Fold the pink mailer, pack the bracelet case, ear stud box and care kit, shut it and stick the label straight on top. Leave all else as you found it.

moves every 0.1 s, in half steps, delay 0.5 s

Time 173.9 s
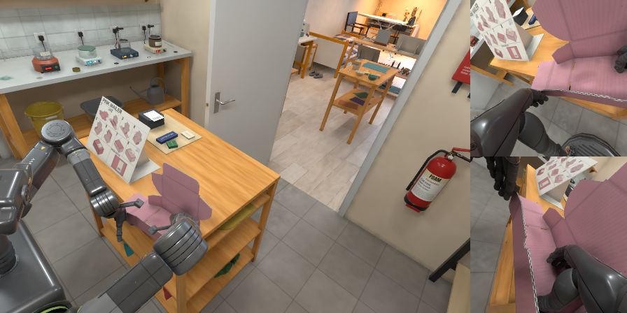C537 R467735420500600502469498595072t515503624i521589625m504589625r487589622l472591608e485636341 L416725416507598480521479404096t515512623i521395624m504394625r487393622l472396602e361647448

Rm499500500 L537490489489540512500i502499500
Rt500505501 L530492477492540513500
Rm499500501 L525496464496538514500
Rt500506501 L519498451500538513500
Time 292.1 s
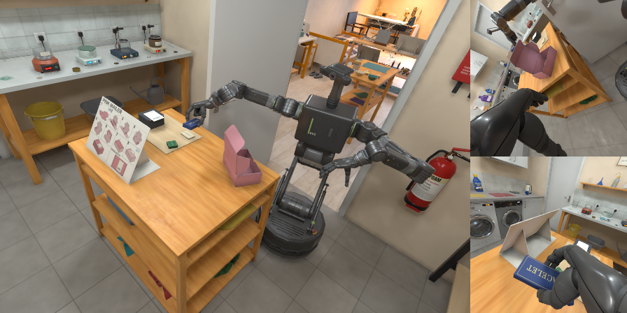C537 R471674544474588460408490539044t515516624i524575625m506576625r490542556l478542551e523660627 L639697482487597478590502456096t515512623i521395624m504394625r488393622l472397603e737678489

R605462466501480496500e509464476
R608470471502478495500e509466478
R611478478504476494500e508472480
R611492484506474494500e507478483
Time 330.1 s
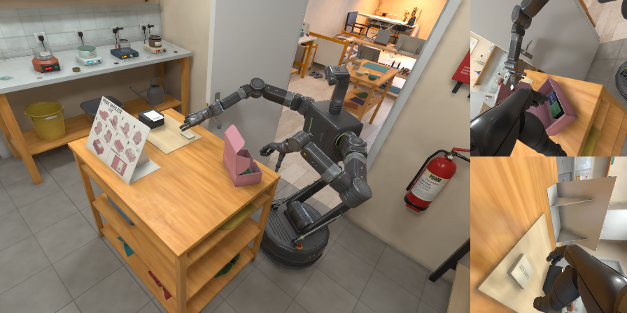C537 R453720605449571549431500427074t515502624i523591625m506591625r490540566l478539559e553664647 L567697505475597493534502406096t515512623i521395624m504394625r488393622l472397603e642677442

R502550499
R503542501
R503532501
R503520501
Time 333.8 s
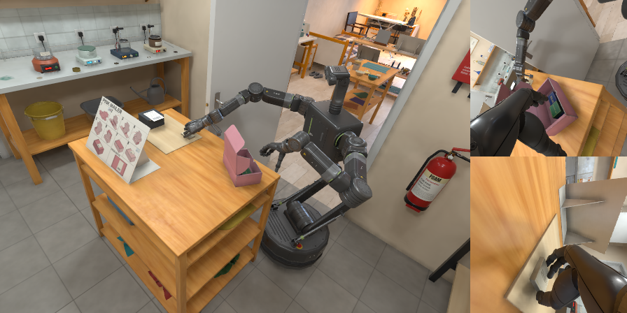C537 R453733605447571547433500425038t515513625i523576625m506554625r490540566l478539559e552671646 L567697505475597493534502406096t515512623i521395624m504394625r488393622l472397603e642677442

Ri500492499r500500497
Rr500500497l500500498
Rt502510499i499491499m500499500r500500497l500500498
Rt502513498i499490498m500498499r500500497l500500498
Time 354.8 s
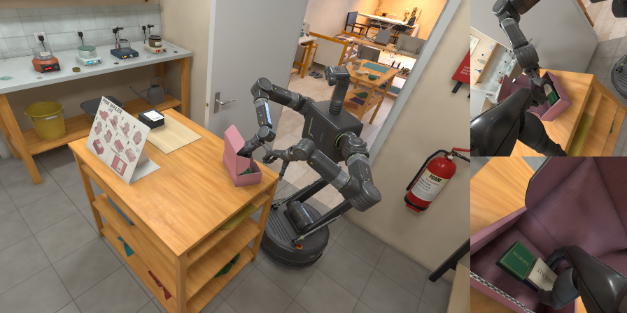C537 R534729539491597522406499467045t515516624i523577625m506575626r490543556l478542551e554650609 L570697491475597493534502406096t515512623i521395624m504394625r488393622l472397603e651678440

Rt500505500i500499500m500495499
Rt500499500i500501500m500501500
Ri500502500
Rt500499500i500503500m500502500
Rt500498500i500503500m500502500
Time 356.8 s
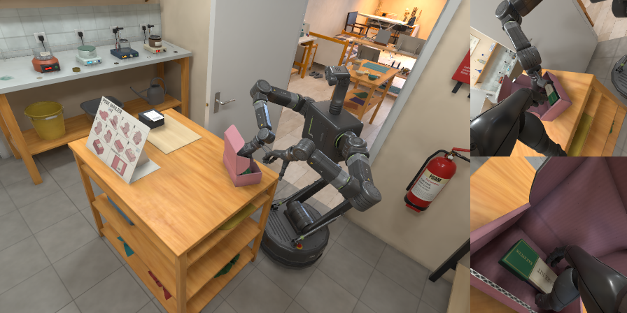C537 R534730539491597522406498467063t515507624i524585625m507585625r490539565l478539560e554651609 L569697491475597493534502406096t515512623i521395624m504394625r488393622l472397603e651678440

R503434501e513464508
R501450502
hold
hold
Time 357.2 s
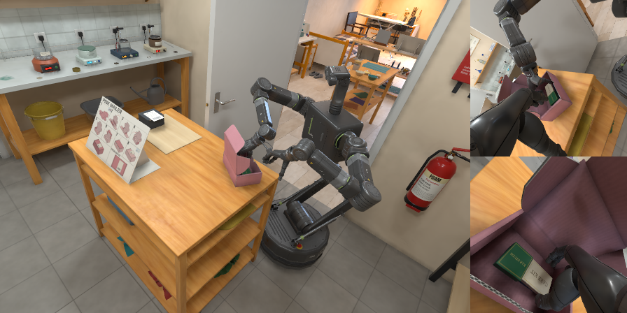C537 R534722540491597522406498467063t515507624i524585625m507585625r490540566l478539560e555647612 L569697491475597493534502406096t515512623i521395624m504394625r488393622l472397603e651678440

hold
R501498502
hold
Li501500500
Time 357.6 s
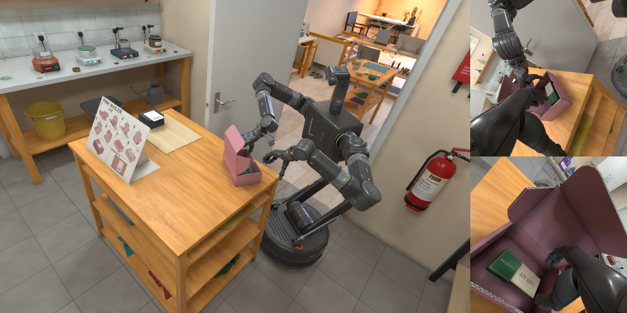C537 R534712539491597522406498467063t515507624i524585625m507585625r490540566l478539560e557642613 L570697491475597493534502406096t515512623i521395624m504394625r488393622l472397603e651678440

Lm501499500r500507501l500501500
Li502499500r500539496l502520506
Li502498500m502500500r502563470l506550497
Lm502500500r502553450l507560470
Li501500500r502525452l504539454
Lr501504474
hold
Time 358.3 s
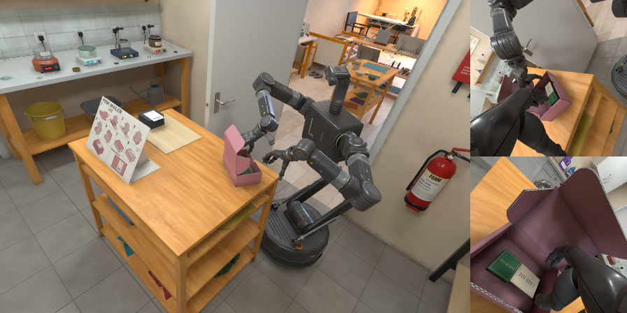C537 R534712539491597522406498467063t515507624i524585625m507585625r490540566l478539560e557642613 L569697491475597493534502406096t515512623i521396625m504394625r488398623l472399604e651678440

Ll501500497
Lr500500499l501500498
hold
Ll500500498
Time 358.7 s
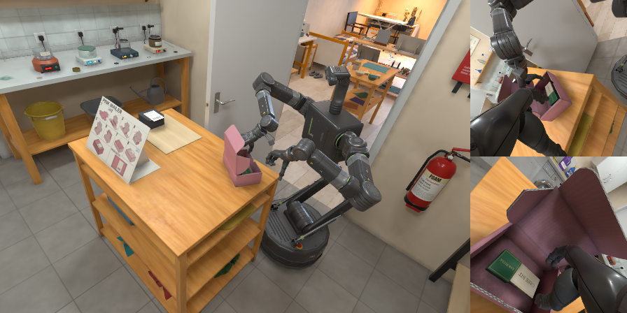C537 R534712539491597522406498467063t515507624i524585625m507585625r490540566l478539560e557642613 L569697491475597493534502406096t515512623i523395625m506394625r490460571l478462570e651678440

Ll500500498
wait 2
R503496503i500501500m500501500 L501498502500498500500t500497501i500501500m500501500l500500499
R508490506499506498500 L499500498497484499500t500489502i500506501m500506500
R515484507500514494500 L500502494494470496500t500484501i500511500m500512500
R520480508499518490500 L500504494492462494500m500512500
R520478508499520490500 L500504494492460494500t500491499i501505498m500512500
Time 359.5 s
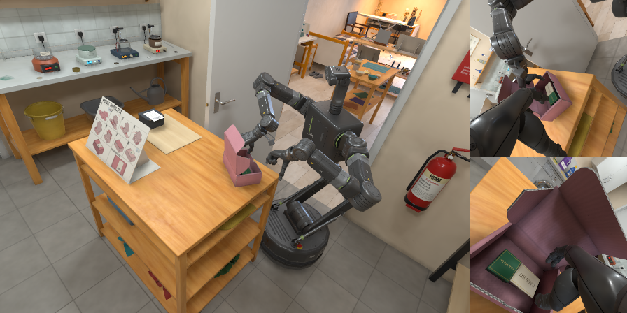C537 R534712539491597522406498467063t515507624i524585625m507585625r490540566l478539560e557642613 L569697491475597493534502406096t515512623i523395625m506394625r490460566l479461560e651678440

R520478510499518490500 L498504494492458494500t500496500m500505500
R518478510499520490500 L498504494494458494500i500505500m500505500
R518478510499520490500 L498502494494458494500t500496500i500502500m500501500r500500499
R516478509499520490500 L500502494493458492500t500490500i500504501m500503500r500499498l501499498
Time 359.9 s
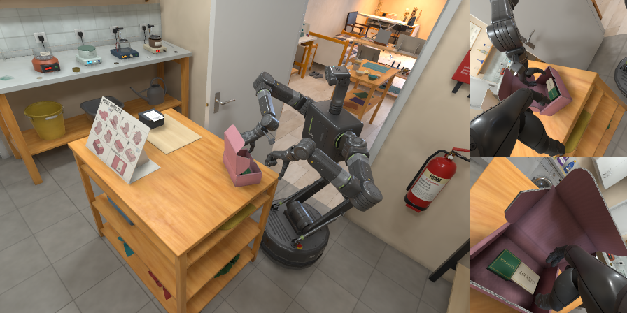C537 R536710540496597523403502474064t515507624i524586625m507586625r490540566l478539560e557641613 L569698489479597486549498413076t515497625i523408626m506405625r490460566l478461560e652677439

R516478509499518490500 L501502496493458492500t500499500i500502500m500501500r500499500l501500500
R514478510498518488500 L499502496493458492500t500503500m500502500r500500501
R513478512499520490500 L499502496495460493500l500500501
R511478513499520490500 L499502496495460493500e475484509
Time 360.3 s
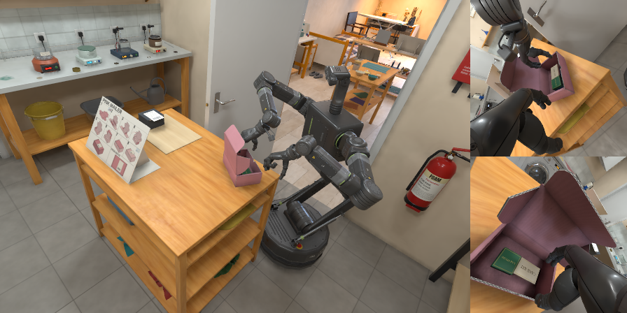C537 R540706542505598521401508487064t515507624i524586625m507586625r490540566l478539560e558640613 L569699487489597478571492430066t515493624i524412625m506412625r490460566l478461560e651676440

R512476511497520491500e505490502 L499500496495460491500
R510476511496520489500e505490502 L499500498495458491500
R508476512496520489500 L497498499495458491500
R507476513496520489500 L497500499497458491500
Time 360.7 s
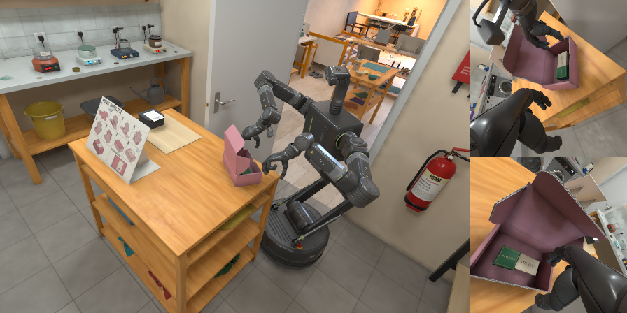C537 R543702543515597519401515499064t515507624i524586625m507586625r490540566l478539560e558639613 L569700485501596472587485453063t515492624i524414625m506413625r490460566l479461560e646674441

R505474513497520491500 L497500499497460491500
R505476513496520489500 L499500498497460491500
R505476513496522489500 L499496498497458491500
R505476513496522489500 L497496499499458490500
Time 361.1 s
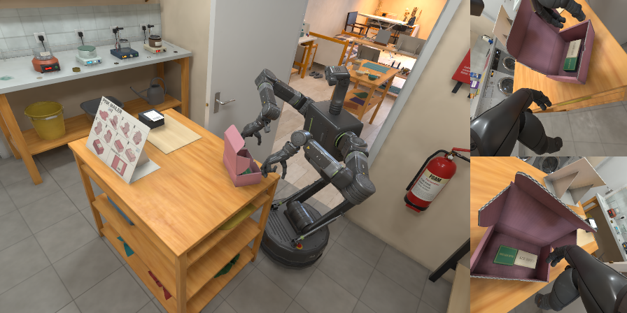C537 R545698545524596515403522512064t515507624i524586625m507586625r490540566l478539560e559637614 L569700484515595472596479479064t515492624i524414625m506414625r490460566l479461560e641671442

R503476514497520491500 L498498501499460490500e472480516
R501476515496520489500 L498498501499460490500e476466517
R499476515496520489500 L498496501499460490500e481454517
R498476513494522489500 L496494501500460489500e483448519
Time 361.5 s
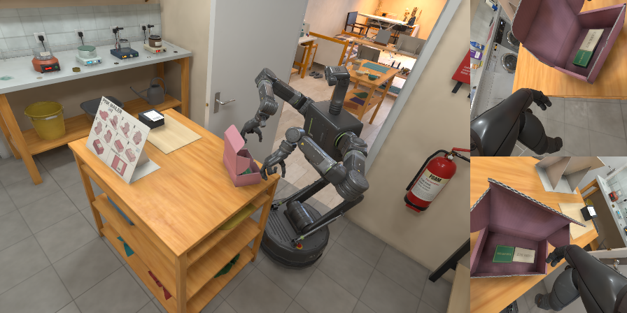C537 R546694546532594508408530525064t515507624i524586625m507586625r490540566l478539560e559636616 L569701484528593477596473506064t515492624i524414625m506414625r490460566l479461560e635669445

R496476514495522491500 L496494501501460491500e485448518
R495476515494522489500 L496494501501458491500e488450521
R493476515496520489500 L496496501503458490500e486454522
R493474515494520489500e508486510 L494494502503460490500e485448522
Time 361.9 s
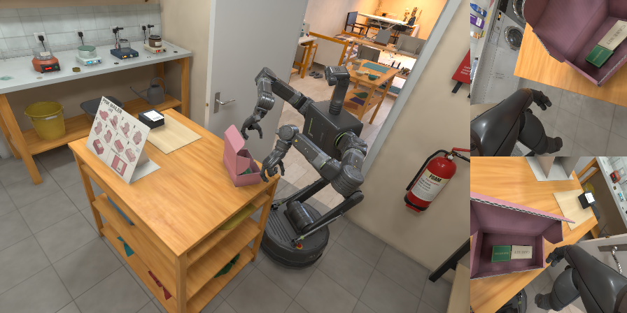C537 R547689548540592501415537537064t515507624i524586625m507586625r490540566l478539560e559636618 L569700483540591486589466532064t515492624i524414625m506414625r490460566l479461560e630664448

R493476515494520489500e512478511 L494494502503460490500e486452526
R490478514494522489500e510484511 L496492501503460490500e486456528
R488478515495522491500 L494492502503458490500e485474522
R488478515495522491500 L492492503505460490500e483478523
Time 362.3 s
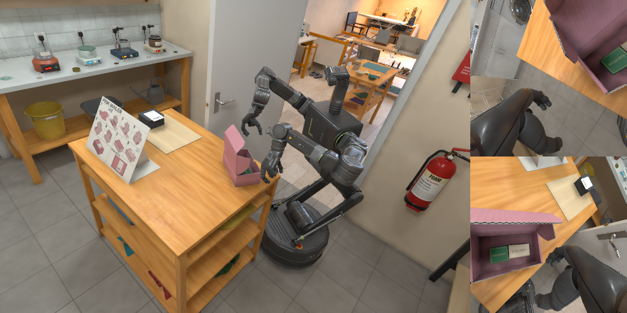C537 R546685550546589491423544547064t515507624i524586625m507586625r490540566l478539560e559636620 L568700484548588499574460554064t515492624i524414625m506414625r490460566l479461560e628654452

R486478515494522489500 L492492503506458492500e484482520
R484480514494522489500 L492492503506460492500e484484520
R482480515492522490500 L493490505506460492500e485488518
R484480514492522490500 L491490505506460492500e486486520
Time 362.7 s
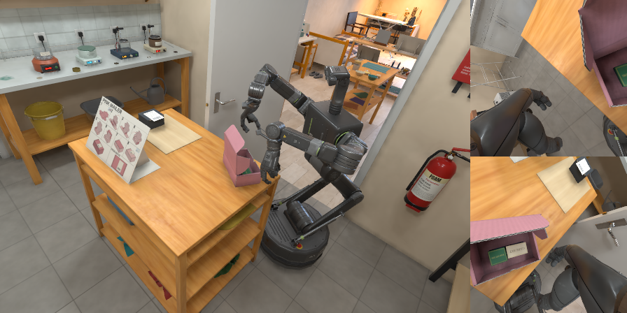C537 R544681552550585481434551555064t515507624i524586625m507586625r490540566l478539560e561632622 L567699484552584515554454571064t515492624i524414625m506414625r490460566l479461560e625646457

R482480515492522490500 L491490503508460493500e487488517
R480482515494522489500 L489490504508458493500
R477484514495522491500 L489488504508458493500
R477486512495524491500 L487488507508460493500
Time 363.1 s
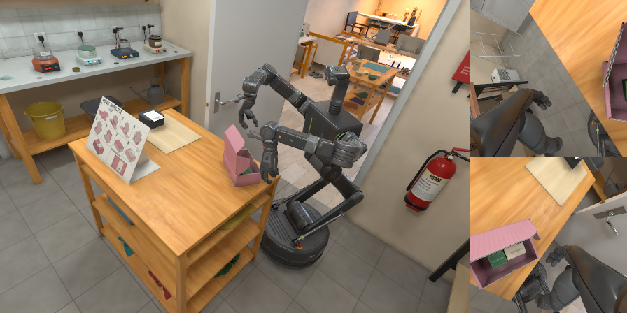C537 R540677554552580470447557562064t515507624i524586625m507586625r490540566l478539560e561633625 L565698485550580533530449581064t515492624i524414625m506414625r490460566l479461560e622643460

R475486513492524490500 L487488507509460495500
R476486515492524490500 L486488507509460495500
R473488514492526490500 L483488506511460494500
R473492514492526490500 L481486507511460496500
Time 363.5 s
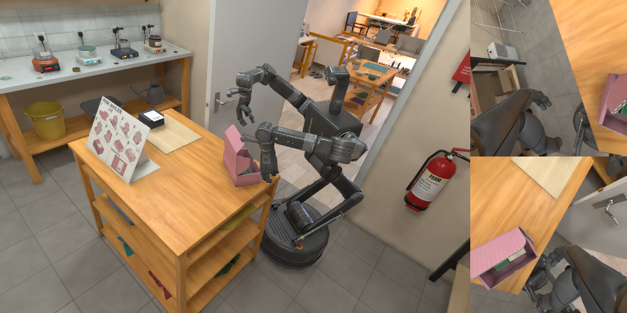C537 R536673556552575459461563567064t515507624i524586625m507586625r490540566l478539560e560634627 L563696487542576550504444583064t515492624i524414625m506414625r490460566l479461560e620642463

R470496512494528489500 L481486507511460496500
R470498512494528489500 L479486507510458499500e491500505
R470500511494528489500 L477486508510458499500
R470504511492528490500 L475484509510458499500
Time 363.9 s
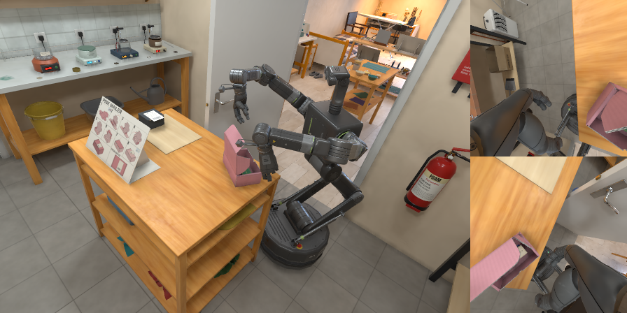C537 R531671558549570447476569569064t515507624i524586625m507586625r490540566l478539560e559636628 L559693488530571564480439577064t515492624i524414625m506414625r490460566l479461560e618643464

R469508509492530490500 L474484509512460498500
R469514509494532489500 L470482511513460500500
R470520506493532487500 L468482511511460500500
R474524505495532487500 L468482511511458502500
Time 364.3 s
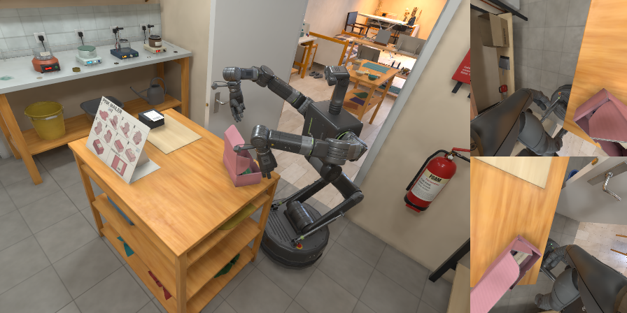C537 R524670560543564436494573569064t515507624i524586625m507586625r490540566l478539560e558638629 L554691490511565575459434564064t515492624i524414625m506414625r490460566l479461560e617644464

R478528503493532487500 L465482510511458502500
R482534502495534487500 L463480509511460502500
R485538499495534485500 L459480510511460502500
R487540498495530485500 L460482512510464505500
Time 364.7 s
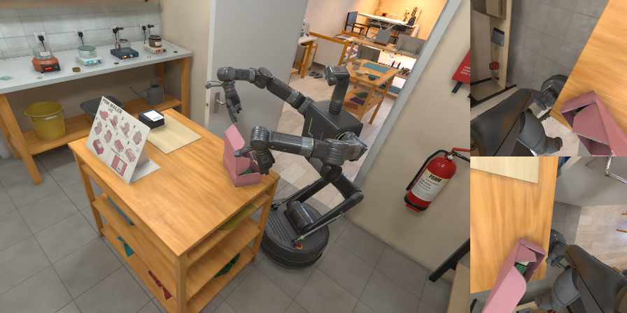C537 R517673561533558426514575565064t515507624i524586625m507586625r490540566l478539560e556642631 L547688492491559580444431545064t515492624i524414625m506414625r490460566l479461560e616645464

R492526501495520491500 L475488507506476504500
R500510500 L491492503503490501500
hold
hold
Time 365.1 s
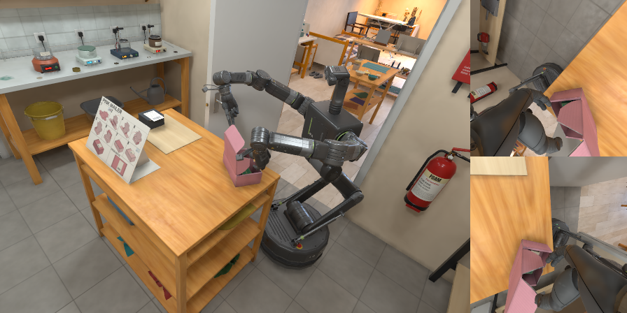C537 R513680560521553418535575557064t515507624i524586625m507586625r490540566l478539560e554647634 L538684494468553578435427523064t515492624i524414625m506414625r490460566l479461560e615646464

hold
hold
hold
hold
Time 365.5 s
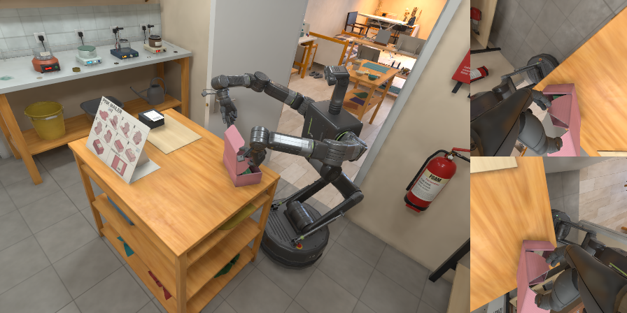C537 R511683560515550415543574551064t515507624i524586625m507586625r490540566l478539560e554649636 L534683494459551576434426514064t515492624i524414625m506414625r490460566l479461560e615646465

hold
R498502484499496503500 L489502510501504504500
R495506468495492504500 L476506521503508508500
R502510457491488505500 L471510533503512509500
R508508457489488506500 L480510539503514509500
R516506461491486505500 L489506540503514509500
R519504468491486505500 L496504537504514511500
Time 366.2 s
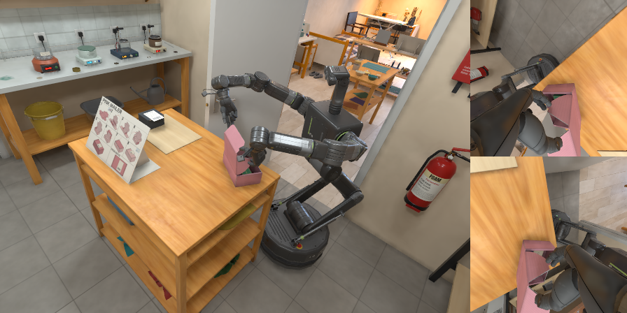C537 R511683560516550415542574552064t515507624i524586625m507586625r490540566l478539560e554649635 L534683494459551576434426514064t515492624i524414625m506414625r490460566l479461560e615647465

R520506478489484510500 L504508528503516516500
R522512490487480517500m500500501 L512512521501520521500
R527516503486476522500e503506539 L522516514498524526500
R529518511485474524500e506504549 L529516509497526529500
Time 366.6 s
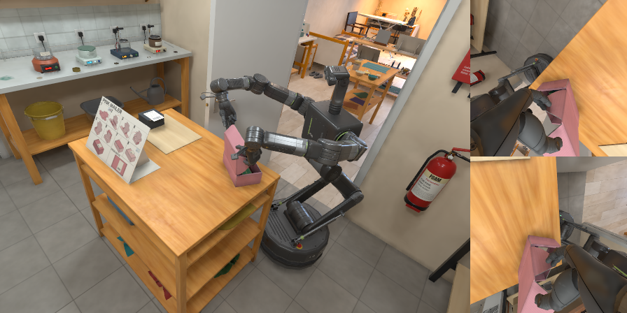C537 R511685552520546414536578550064t515507624i524586625m507586625r490540566l478539560e552652630 L529685501463547580440422518064t515492624i524414625m506414625r490460566l479461560e610649469

R531518515486474526500m499500500 L534518505494528532500e540500463
R533522516487474530500 L536520506492526530500
R532520514490474531500 L535522509490526531500
R532522514490474531500t501503500 L534522512490526531500
